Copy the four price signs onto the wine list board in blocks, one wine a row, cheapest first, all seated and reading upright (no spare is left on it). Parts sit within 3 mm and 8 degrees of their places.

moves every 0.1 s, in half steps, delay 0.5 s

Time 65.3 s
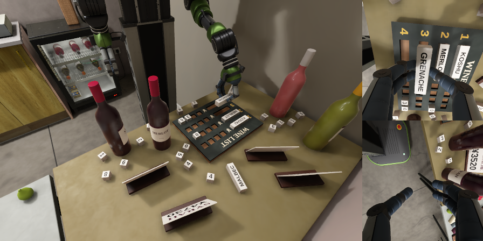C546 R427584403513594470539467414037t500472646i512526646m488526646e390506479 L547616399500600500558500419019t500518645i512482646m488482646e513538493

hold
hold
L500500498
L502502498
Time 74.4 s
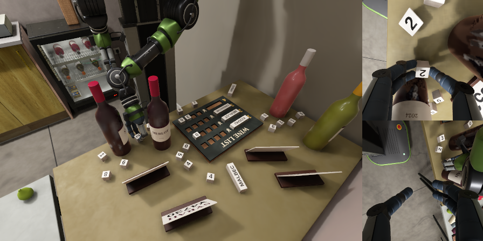C546 R427584403513595470539467414037t500472646i512526646m488526646e390506480 L452631357496599487575495434020t500519644i512481646m488481646e497539429

L566476548498440494500
L598484551496448488500
L622490550494454486500
L640496545494458486500
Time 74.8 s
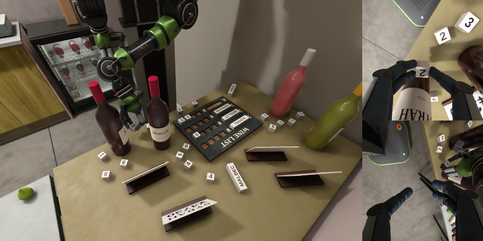C546 R426584403513595470539467414037t500472646i512526646m488526646e390506480 L448624364491599494593506463020t500518645i512481647m488481646e496539429

L651500539494462486500
L655504527494466486500
L657508519496466488500
L656510509498466490500
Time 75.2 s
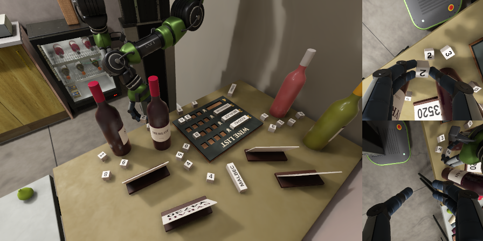C546 R427584403513595470539467414037t500472646i512526646m488526646e389506480 L460619372498599490600502498020t500518645i512481647m488481646e503542435

L656514501500466492500
L650520489500466494500
L639526481502464494500
L621528474504464496500
